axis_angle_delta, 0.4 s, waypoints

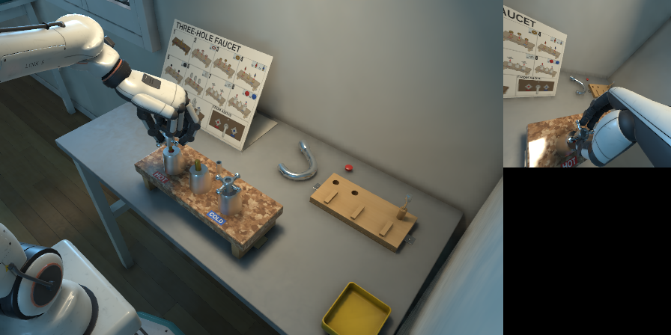R 487 96 197, 0 0 -100, 70 -71 0, 33, tips 21 38 176, 33 89 177, 9 94 178, -14 61 79, -31 59 72. Base. Camera 86 -519 777, 54 47 -70, 66 -76 -1

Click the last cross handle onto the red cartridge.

position: 0.1 0.2 -0.9; rotation: 0.79 -0.43 -0.44 0.1; gripper: 1.8; thumb: 0.0 1.4 -0.3; index: -0.1 -0.5 -0.1; middle: -0.1 -0.9 -0.3; ring: 0.0 0.0 -0.1; little: 0.1 0.0 0.0
base: 0.0 0.0 0.0
